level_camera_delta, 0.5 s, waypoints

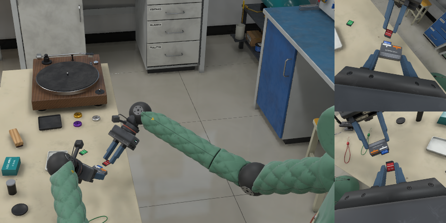R -193 1212 1522, -54 62 -57, -73 -1 68, 23. L -239 1205 1428, 41 67 62, 83 0 -56, 59. Camera 2109, 1 55 84, 100 -2 0

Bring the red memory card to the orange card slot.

R508490462499482499477 L500500500499500500490
